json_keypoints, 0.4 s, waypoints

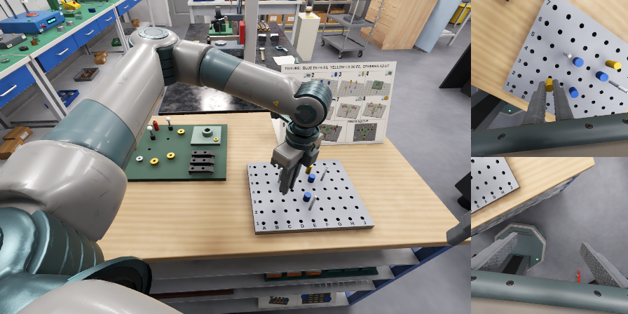R 453 -262 223, 0 0 -100, 0 -100 0, 128. L 512 107 93, 0 1 -100, 96 -30 0, 14. Base. Head 31 45. Camera 126 40 574, 60 36 -71, 51 -86 0
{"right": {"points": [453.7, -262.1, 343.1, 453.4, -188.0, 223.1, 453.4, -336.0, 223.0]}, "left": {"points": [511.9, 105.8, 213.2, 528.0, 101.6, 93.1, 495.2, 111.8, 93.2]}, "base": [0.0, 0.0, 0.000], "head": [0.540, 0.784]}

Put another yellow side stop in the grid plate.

{"right": {"points": [453.6, -261.4, 343.3, 453.4, -187.5, 223.3, 453.3, -335.5, 223.3]}, "left": {"points": [511.1, 100.5, 194.3, 521.1, 97.5, 74.4, 501.6, 103.5, 74.3]}, "base": [0.1, -0.1, 0.000]}
